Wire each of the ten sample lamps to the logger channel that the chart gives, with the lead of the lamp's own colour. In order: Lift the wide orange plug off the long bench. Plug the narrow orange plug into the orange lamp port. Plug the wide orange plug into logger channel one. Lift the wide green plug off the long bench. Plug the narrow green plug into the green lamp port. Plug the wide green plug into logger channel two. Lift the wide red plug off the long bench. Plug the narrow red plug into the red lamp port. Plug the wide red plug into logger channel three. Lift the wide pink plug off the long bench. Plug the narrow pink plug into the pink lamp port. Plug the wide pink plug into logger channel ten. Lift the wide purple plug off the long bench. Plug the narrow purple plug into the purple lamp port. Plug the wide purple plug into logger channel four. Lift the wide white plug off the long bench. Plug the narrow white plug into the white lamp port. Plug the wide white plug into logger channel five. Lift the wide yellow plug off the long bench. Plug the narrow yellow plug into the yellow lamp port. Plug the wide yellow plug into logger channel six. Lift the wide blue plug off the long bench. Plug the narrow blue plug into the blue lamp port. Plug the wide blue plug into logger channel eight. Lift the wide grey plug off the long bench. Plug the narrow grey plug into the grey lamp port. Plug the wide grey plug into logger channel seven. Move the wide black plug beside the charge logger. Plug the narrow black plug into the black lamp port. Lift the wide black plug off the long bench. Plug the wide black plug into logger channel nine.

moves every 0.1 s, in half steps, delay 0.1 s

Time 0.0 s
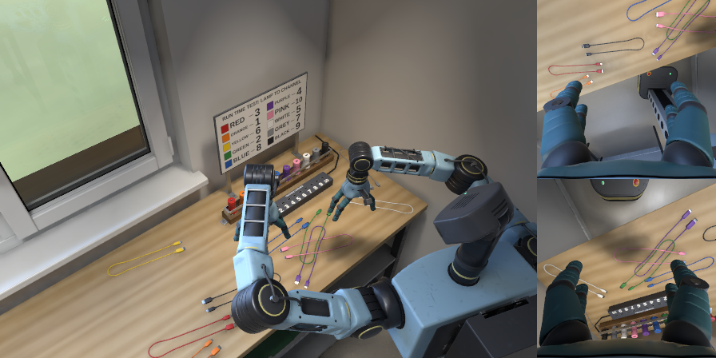C544 R564771489500600500405500470111t519434631i519566631m481566631r481434631e639727479 L493742440500600500595500530112t519566631i519434631m481434631r481566631e493702365

R504498498 L504498498
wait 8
Rt500501500i500499500m500499500r500501500 Lt500499500i500501500m500501500r500499500
Rt500512500i500488500m500488500r500512500 Lt500488500i500512500m500512500r500488500
hold
Rt500511500i500489500m500489500r500511500 Lt500489500i500511500m500511500r500489500
Rt500510499i500490499m500490499r500510499 Lt500489500i500511500m500511500r500489500
Rt500511500i500490500m500490500r500510500 Lt500489498i500511500m500511500r500489500
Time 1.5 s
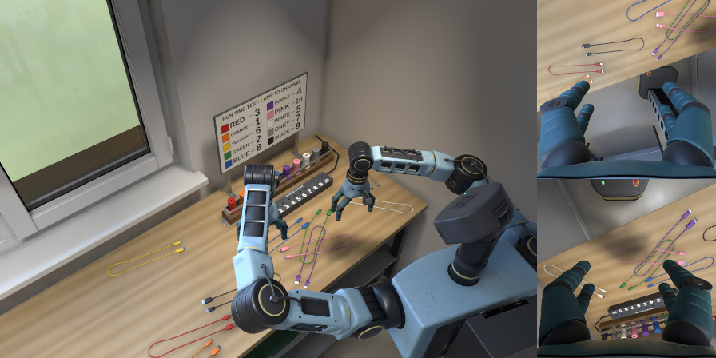C544 R564771489500600500405500470093t519446631i519555632m481555632r481445632e639727479 L493742440500600500595500530094t519554631i519445631m481445631r481555631e493702365

Rt500511500i500489500m500489500r500511500 Lt500489494i500511496m500511496r500489496
Rt500512500i500489500m500489500r500511500 Lt500488486i500511490m500511490r500489490
Rt500512500i500489500m500489500r500511500 Lt500484483i500514484m500514484r500486484
Rt500512500i500489500m500489500r500511500 Lt500486486i500515484m500515484r500485484
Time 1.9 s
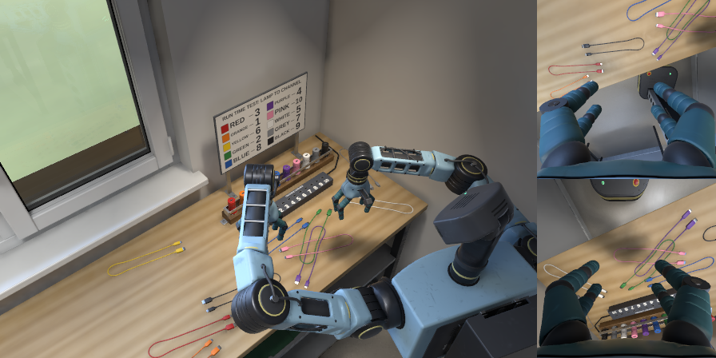C544 R564771489500600500405500470069t519458631i519544631m481544631r481456631e639727479 L493742440500600500595500530067t519541626i519457629m481457629r481543629e493702365

Rt500512500i500489500m500489500r500511500 Lt500490490i500512487m500512487r500488487
Rt500512500i500488500m500488500r500512500 Lt500491495i500509491m500509491r500491491
Rt500512500i500488500m500488500r500512500 Lt500492497i500508494m500508494r500492494
Rt500506500i500487500m500487500r500513500 Lt500497499i500508497m500508497r500492497
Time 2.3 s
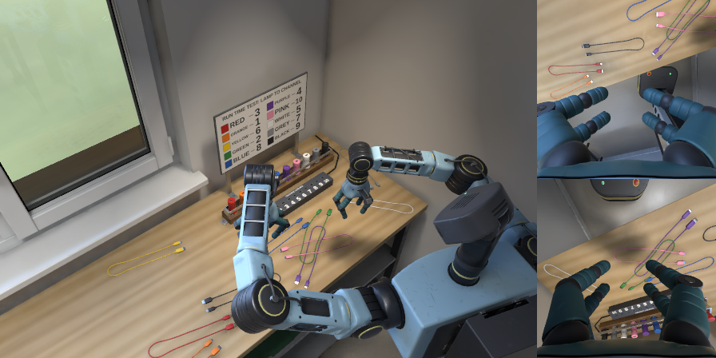C544 R564771489500600500405500470042t519473631i519531632m481531632r481469632e639727479 L493742440500600500595500530037t519525611i519472612m481472612r481527612e493702365

Rt500505500i500494500m500494500r500506500 Lt500498499i500505499m500505499r500495499
Ri500494500m500494500r500506500 Lt500493497i500506496m500506496r500494496
Rt500508498i500491497m500491497r500509497 Lt500498499i500502499m500502499r500498499
Rt500501500i500498500m500498500r500502500 Lt500494497i500509495m500509495r500491495
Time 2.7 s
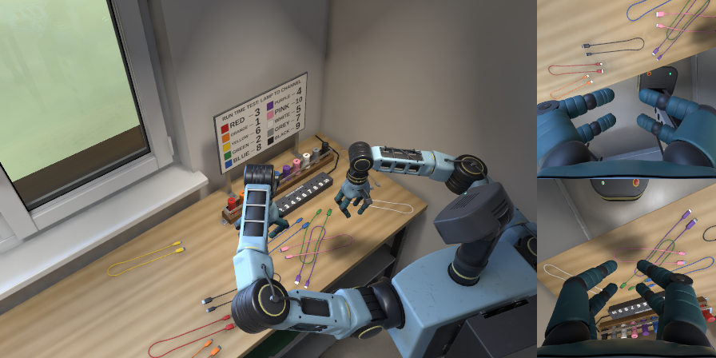C544 R564771489500600500405500470024t519481631i519521632m481521632r481479632e639727479 L493742440500600500595500530024t519520609i519479609m481479609r481520609e493702365

Rt500499500 Lt500500501i500500501m500500501r500500501
Ri500502501m500502501r500498501 Lt500496498i500506497m500506497r500494497
Lt500502502i500498503m500498503r500502503
Li500498502m500498502r500502502
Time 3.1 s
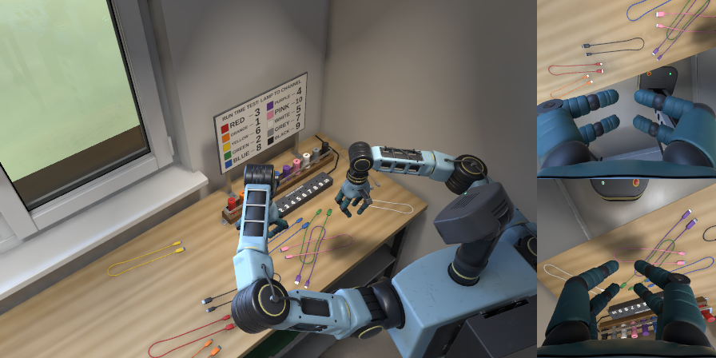C544 R564771489500600500405500470020t519482631i519518631m481518631r481482631e639727479 L493742440500600500595500530015t519515607i519485607m481485607r481515607e493702365

Lt500503502
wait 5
R505498497 L505498496
hold
hold
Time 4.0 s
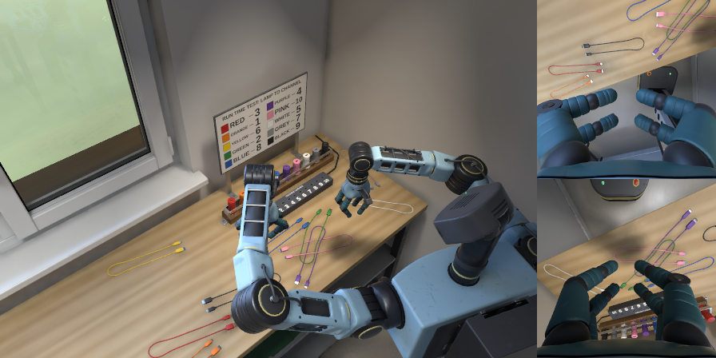C544 R564771489500600500405500469020t519482631i519518631m481518631r481482631e639727479 L493742440500600500595500530020t519518609i519482609m481482609r481518609e493702364

hold
L504498498
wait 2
R504496498 L504494498
R504486498e497488499 L504484498e501486502
R504478498e497478499 L504476498e499476503
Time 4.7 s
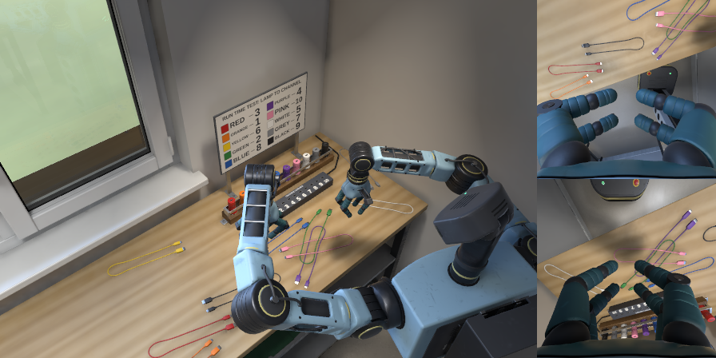C544 R564771489500600500405500470020t519482631i519518631m481518631r481482631e640727479 L493741439500600500595500530020t519518609i519482609m481482609r481518609e493702364

R502478499 L504476498e499476503
hold
hold
L502498499
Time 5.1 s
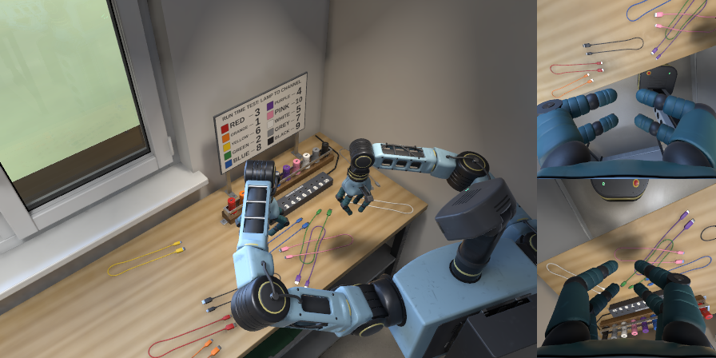C544 R564768489500600500405500470020t519482631i519518631m481518631r481482631e639724479 L493738439500600500595500530020t519518609i519482609m481482609r481518609e493699364

hold
hold
hold
B501500501
R504498498 B506503509
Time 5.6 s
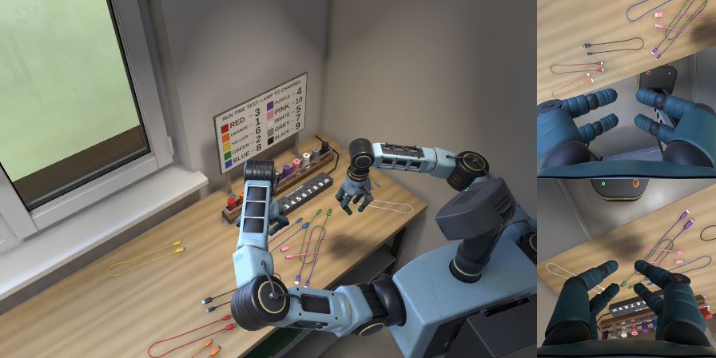C544 R564768489500600500405500469020t519482631i519518631m481518631r481482631e639724479 L493738440500600500595500530020t519518609i519482609m481482609r481518609e493699364

B517509523
B529517539
B539523553
B546528564
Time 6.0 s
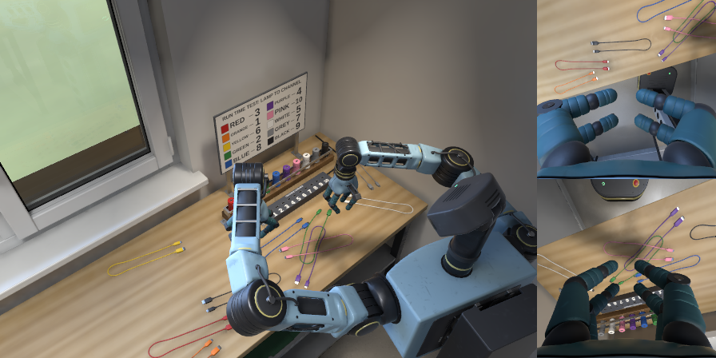C544 R550768491500600500407500462020t519482631i519518631m481518631r481482631e628724485 L483738436500600500593500538020t519518609i519482609m481482609r481518609e489699363

B549530569
B549530568
B545527563
B538523554
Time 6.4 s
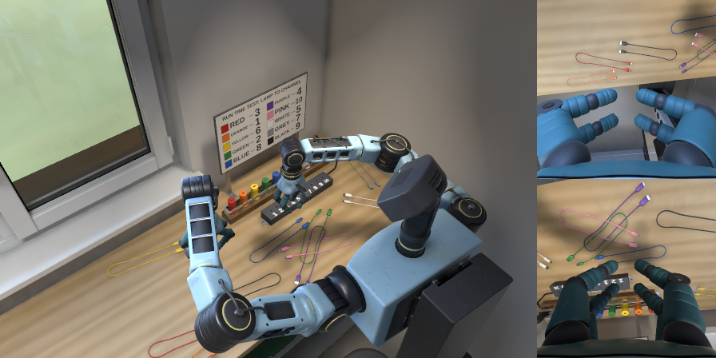C544 R511768492501600500416500445020t519482631i519518631m481518631r481482631e591724501 L455739426500600500584500555020t519518609i519482609m481482609r481518609e477699354

B528517540
B517510523
hold
R511496499
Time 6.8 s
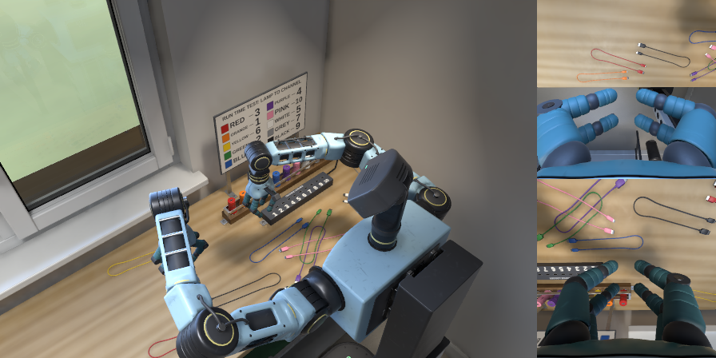C544 R491768489501600500422501437020t519482631i519518631m481518631r481482631e566724507 L442739417501600500578499563020t519518609i519482609m481482609r481518609e471699347

hold
hold
hold
hold
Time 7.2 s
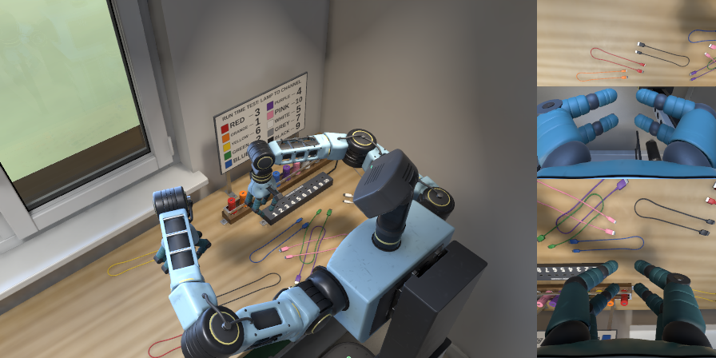C544 R492768489500600500422500437020t519482631i519518631m481518631r481482631e566724507 L444738417500600500578500563020t519518609i519482609m481482609r481518609e471699347

hold
hold
hold
L503500501
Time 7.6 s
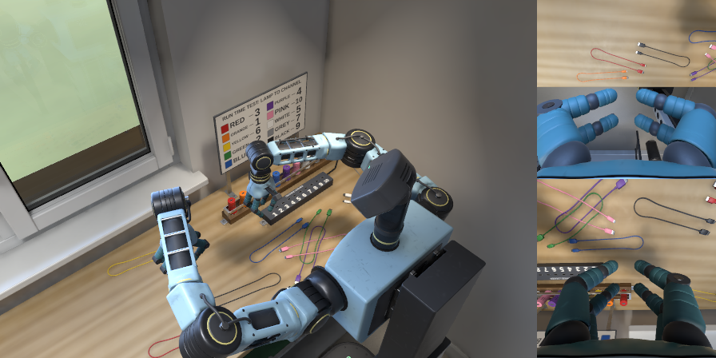C544 R492768489500600500422500437020t519482631i519518631m481518631r481482631e566724507 L443738417500600500578500563020t519518609i519482609m481482609r481518609e471699347

L502508508504496498500
L503518516507490497500e488514503
L509528529511484495500e481524502
L514540540516478492500e476536500
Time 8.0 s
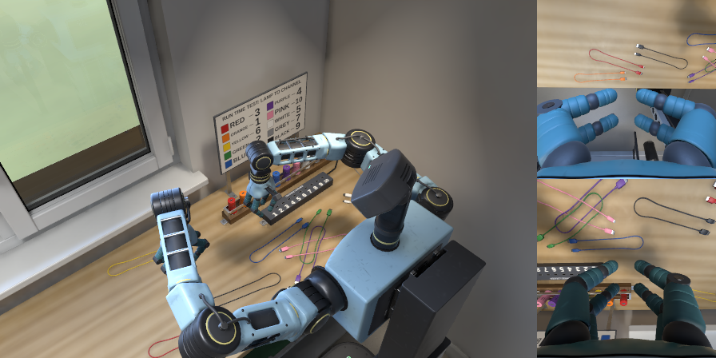C544 R492768489500600500422500437020t519482631i519518631m481518631r481482631e566724507 L443740419501600502576498565020t519518609i519482609m481482609r481518609e470700347

L519550551522470490500e471546500
L525560561528462485500e468560498
L532564571532452478500e467570496
L541566578537444471500e467582496
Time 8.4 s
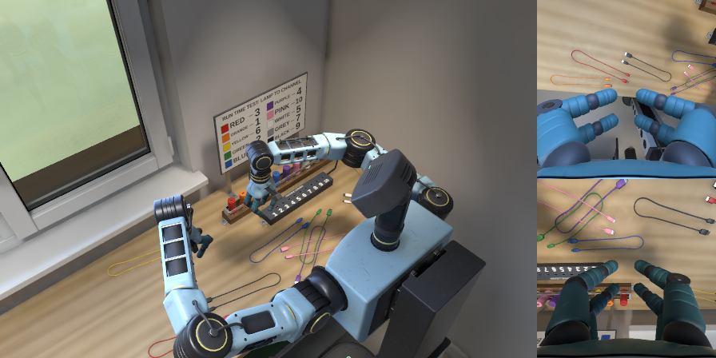C544 R492768489500600500422500437020t519482631i519518631m481518631r481482631e566724507 L446748427506599514564485575020t519518609i519482609m481482609r481518609e466706348

L549564585541434461500e470596492
L557558588545426450500e476610487
L562546588546416438500e483620484
L564532583549408426500
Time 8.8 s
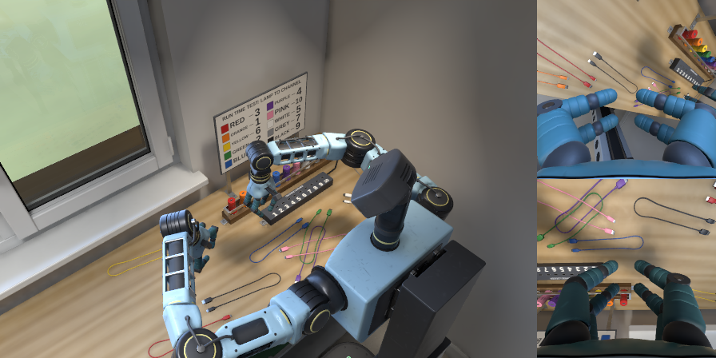C544 R492768489500600500422500437020t519482631i519518631m481518631r481482631e566724507 L453758441517591538529459586020t519518609i519482609m481482609r481518609e461719347

L560516576549402412500
L556496567551396396500e533642462
L548474555555394377500e555642456
L539444537561396349500e583642445
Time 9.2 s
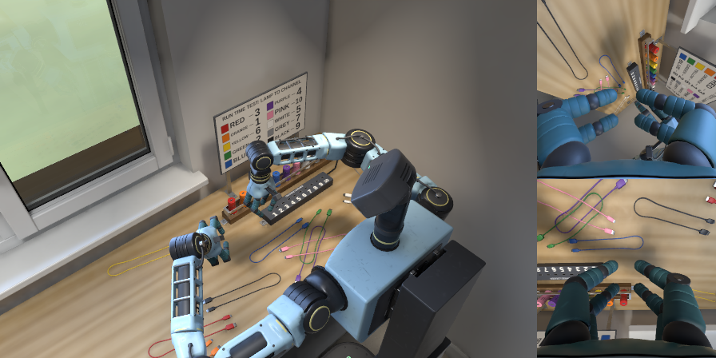C544 R492768489500600500422500437020t519482631i519518631m481518631r481482631e566724507 L463760454526566570460441570020t519518609i519482609m481482609r481518609e462739343

L529406510575408323500e610632439
L511382486583430324500e616604441
L483384468583448348500e601568452
L453408462571458380500e577540466
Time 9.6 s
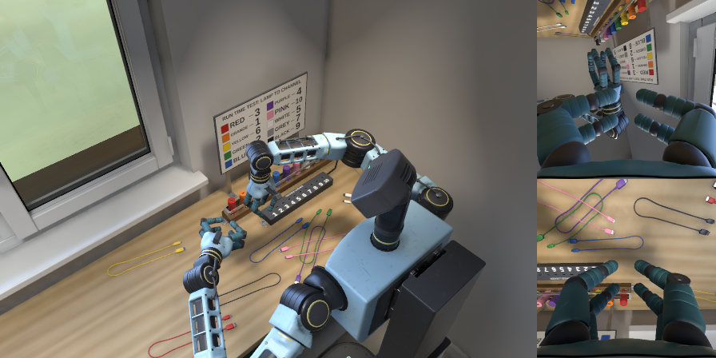C544 R492768489500600500422500437020t519482631i519518631m481518631r481482631e566724507 L467745457520510597403492521020t519518609i519482609m481482609r481518609e476759334

L427444464558458402500e557524475
L410484463540454412500e547518482
L400524461524452416500e543514484
L402564460506452415500
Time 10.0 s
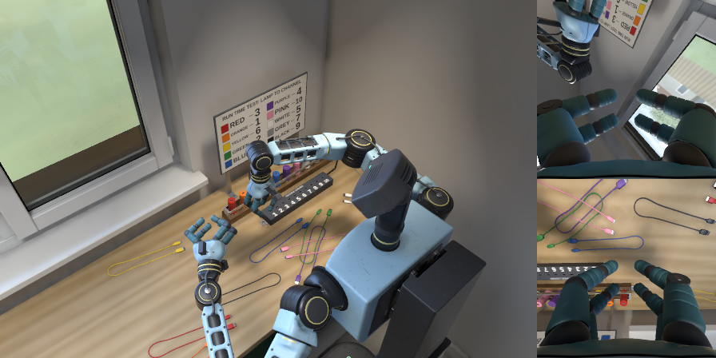C544 R492768489500600500422500437020t519482631i519518631m481518631r481482631e565724507 L455736451493476597409542504020t519518609i519482609m481482609r481518609e486764328

L412600460489454412500e539506484
L428638461473458406500e535504486
L451678461458464396500e530502488
L480712458442472386500e519506498
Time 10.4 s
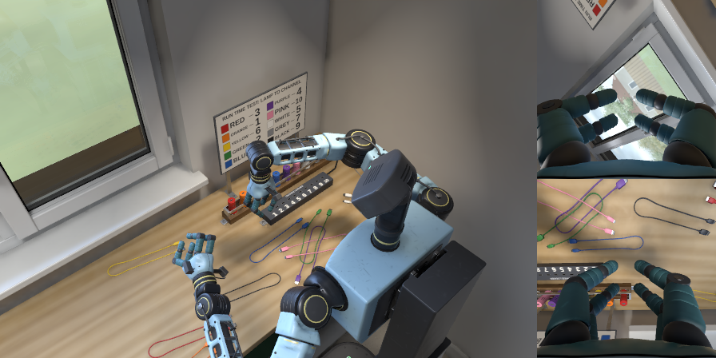C544 R492768489500600500422500437020t519482631i519518631m481518631r481482631e565724507 L440751445461492592440578482020t519518609i519482609m481482609r481518609e492765325

L507716455434476383500e504508503
L527700445429478388500e487512510
L535668435430474398500e475510516
L537636423429470412500e467510520
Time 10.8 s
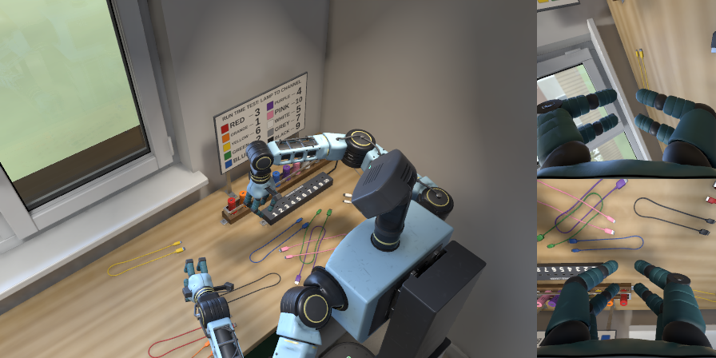C544 R492768489500600500422500437020t519482631i519518631m481518631r481482631e565724507 L440786437461547579498585448020t519518609i519482609m481482609r481518609e495766325

L535608415431466424500e464508522
L535584410433466434500e463508524
L532564409436466444500e464506522
L531544410440466453500e466502521
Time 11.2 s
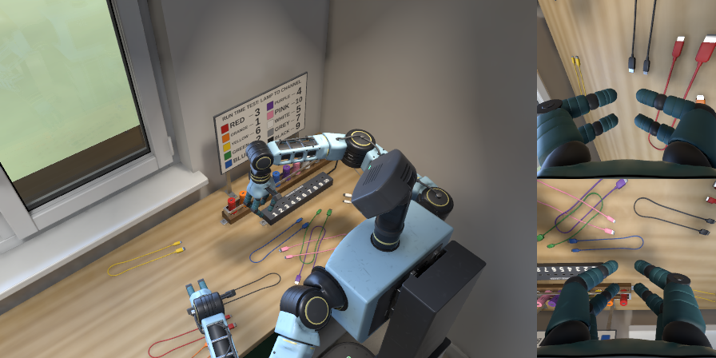C544 R492768489500600500422500437020t519482631i519518631m481518631r481482631e565724507 L445804424477584550539555426020t519518609i519482609m481482609r481518609e492768328

L529530416444468460500e467500518
L527516421450470468500e471500518
L522508430454476473500e472500515
L518500440462480480500e477498513
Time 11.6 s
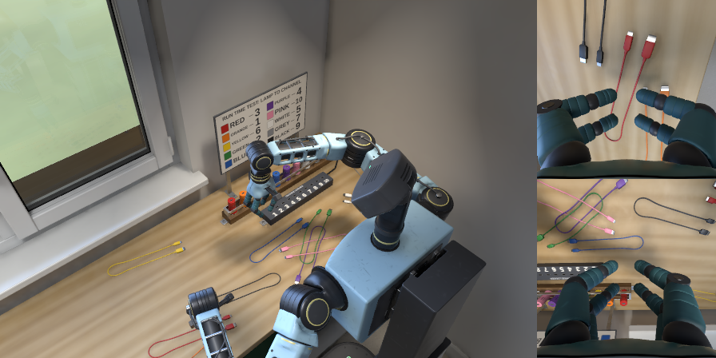C544 R492768489500600500422500437020t519482631i519518631m481518631r481482631e566724507 L450810410492598520560521423020t519518609i519482609m481482609r481518609e488769331

L514498451466484485500e479498512
L512496464475486490500
L509496476482490495500
L505496487490494498500
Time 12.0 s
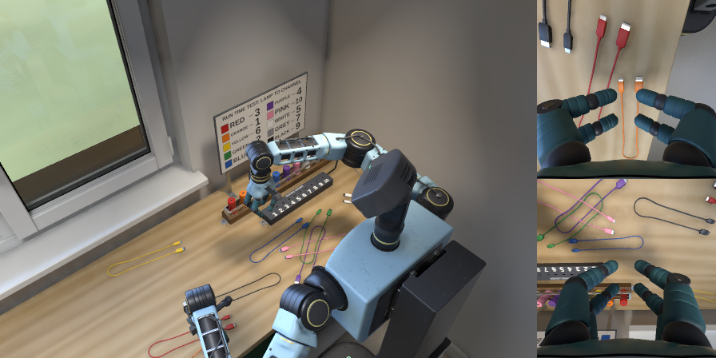C544 R492768489500600500422500437020t519482631i519518631m481518631r481482631e566724507 L453810402499600503568503426020t519518609i519482609m481482609r481518609e486769332

hold
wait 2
L502498499500500500500
hold
hold
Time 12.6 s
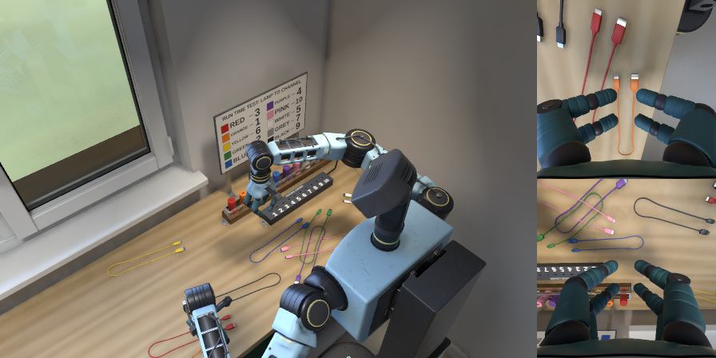C544 R492768489500600500422500437020t519482631i519518631m481518631r481482631e566724507 L453810401500600500569500427020t519518609i519482609m481482609r481518609e485769332

R503504501499506503500
R502514504498516505500e503520507
R500528509498530510500e509534514
R499542516496548515500e517556523
R497554521494566520500e527572529
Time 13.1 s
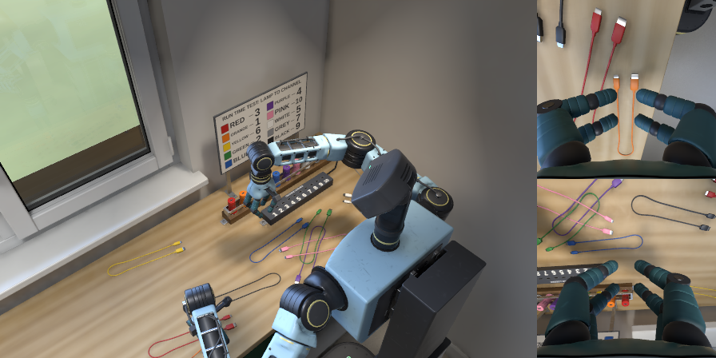C544 R491770489498600499418498443020t519482631i519518631m481518631r481482631e566726508 L453810401500600500569500427020t519518609i519482609m481482609r481518609e485769332

R498562528490584527500e539594530
R499568536485600534500e553606532
R504570545479616541500e567618530
R511568557475630545500e582626523
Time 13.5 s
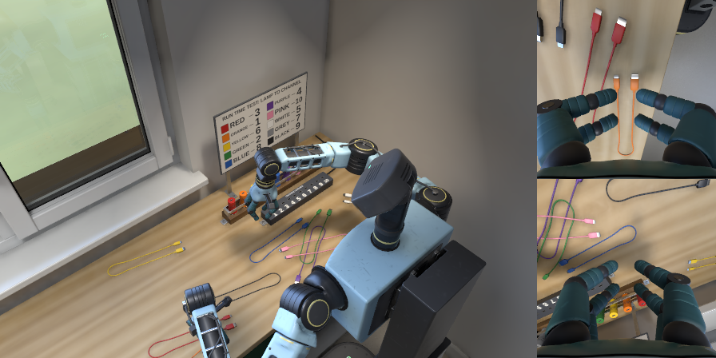C544 R490779493485599499403485480020t519481631i519518631m481518631r481482631e572739513 L453810401500600500569500427020t519518609i519482609m481482609r481518609e485769332

R519564568468640550500e595628515
R531556578464648555500e607628502
R546548589461650558500e617620491
R561536595459648564500e626610480
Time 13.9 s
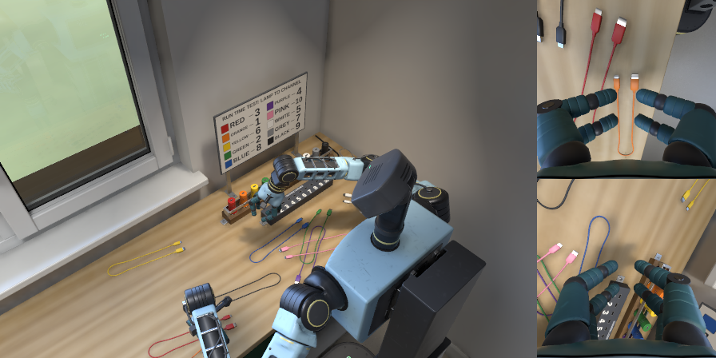C544 R491789503461592504422464551020t519481631i519518631m481518631r481482631e586758516 L453810401500600500569500427020t519518609i519482609m481482609r481518609e485769332

R575524597460642565500
R586510592464632568500
R591498585468620568500
R591488572474604566500e613542462
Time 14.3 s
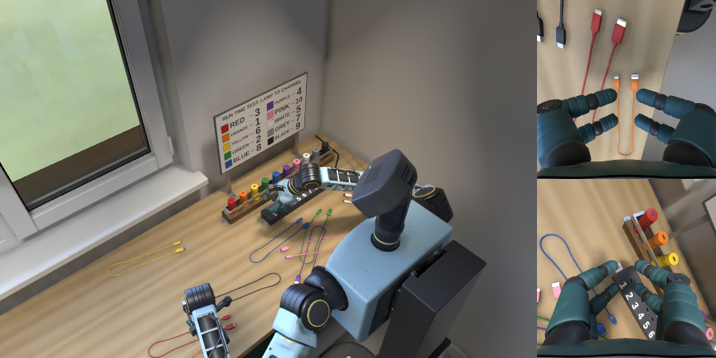C544 R501794518442578525495466594020t519481631i519518631m481518631r481482631e606774512 L453810401500600500569500427020t519518609i519482609m481482609r481518609e485769332

R586480559478586561500e598528465
R575476546484570554500e585516469
R562476533488552545500e566510475
R546480522492538535500e549506481
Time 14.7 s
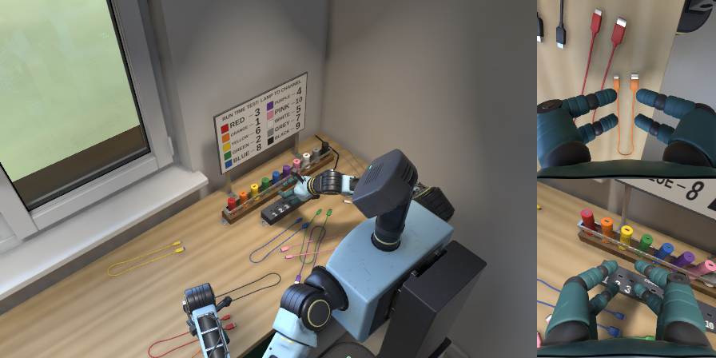C544 R515791529437561547551487585020t519481631i519518631m481518631r481482631e622780506 L453810401500600500569500427020t519518609i519482609m481482609r481518609e485769333

R530486512495524522500
hold
hold
hold
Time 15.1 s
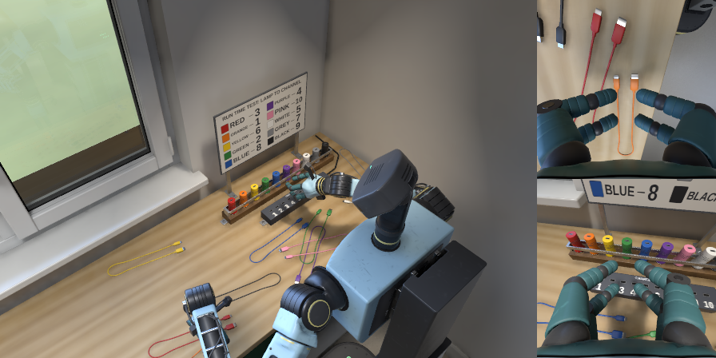C544 R520788532437553556566500575020t519481631i519518631m481518631r481482631e629781504 L453810401500600500569500427020t519518609i519482609m481482609r481518609e485769333

hold
L503508496
L502518490e506492490
L500538482e517494485
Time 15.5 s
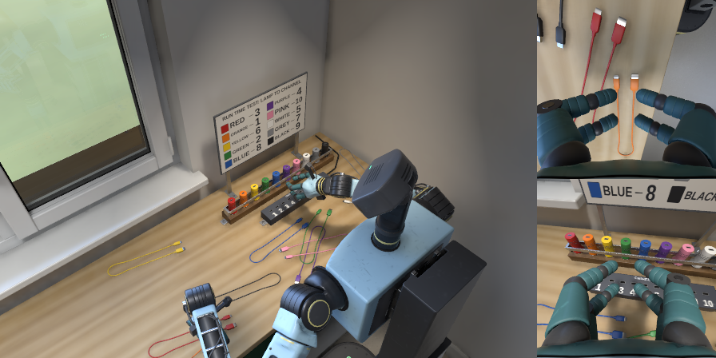C544 R521788532437553556566500575020t519481631i519518631m481518631r481482631e629781504 L453811400500600500569500427020t519518609i519482609m481482609r481518609e485769332

L499554474
L500562471
L501562473
L502552481
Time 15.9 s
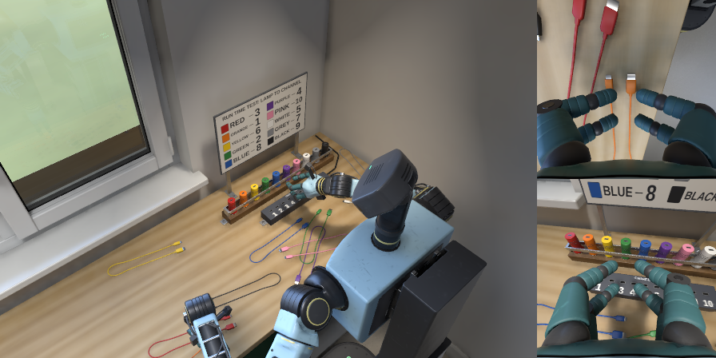C544 R521788532437553556566500575020t519481631i519518631m481518631r481482631e629781504 L453819397500600500569500427020t519518609i519482609m481482609r481518609e488769330

L502542490
L502534495
L504528498
L502522499
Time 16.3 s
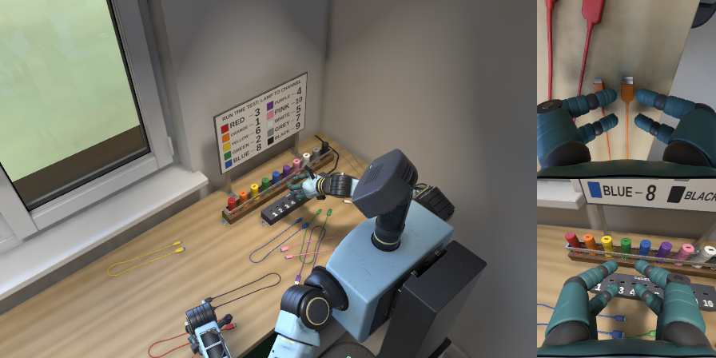C544 R521788532437553556566500575020t519481631i519518631m481518631r481482631e629781504 L452826395500600500569500427020t519518609i519482609m481482609r481518609e491770329

L502516499
hold
hold
hold
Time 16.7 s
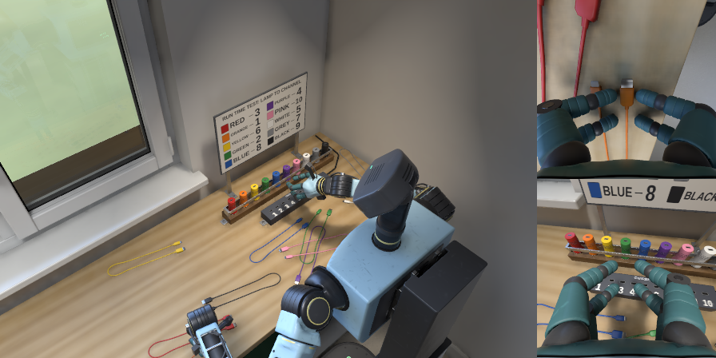C544 R521788532437553556566500575020t519481631i519518631m481518631r481482631e629781504 L453828395500600500569500427020t519518609i519482608m481482608r481518608e491770329

Lm500500501
Li500500501r500500501
hold
Lt500501501
hold
L502504499t500496501i500504501m500504501r500496501
hold
Lt500495501i500504501m500504501r500496501
Lt500495500i500505500m500505500r500495500
Lt500501500i500500501m500505500r500495500
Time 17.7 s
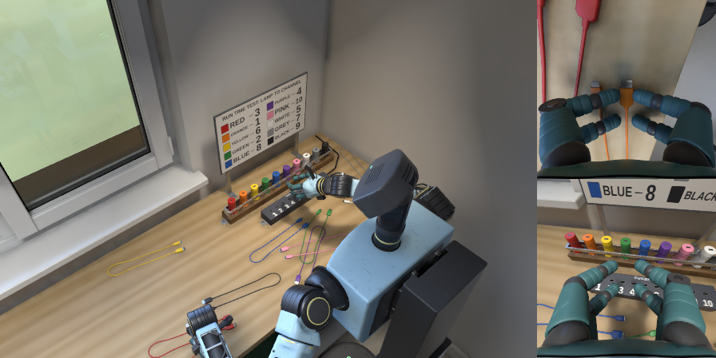C544 R521788532437553556566500575020t519481631i519518631m481518631r481482631e629781504 L453828395500600500569500427012t519514609i519486609m481486609r481514609e491770329

Lt500501500i500499500m500505500r500495500
Li500499500m500505500r500495500
Lm500504501r500496501
Lm500504501r500496501
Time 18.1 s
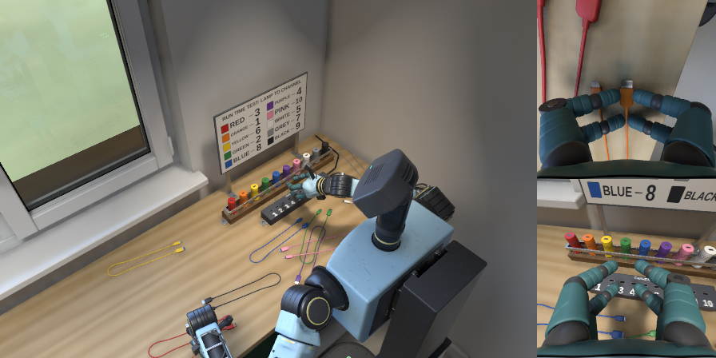C544 R521788532437553556566500575020t519481631i519518631m481518631r481482631e629781504 L453828395500600500569500427012t519514608i519486608m481492608r481508608e491770329

Lm500504501r500496501
Lm500505500r500495500
Lm500505500r500495500
Lm500501499r500497499
Lt500498499i500503499m500503498r500497498
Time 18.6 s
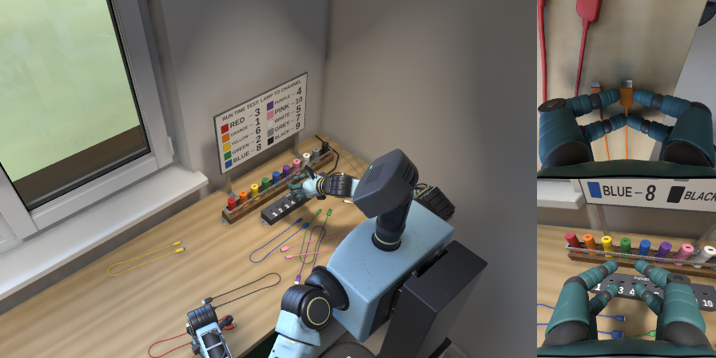C544 R521788532437553556566500575020t519481631i519518631m481518631r481482631e629781504 L453828395499600500569500427013t519514609i519485609m481494610r481507610e491770329

Lt500497498i500505497m500505496r500495496
L501498497i500504498
L501490497
L501476497
L502464499
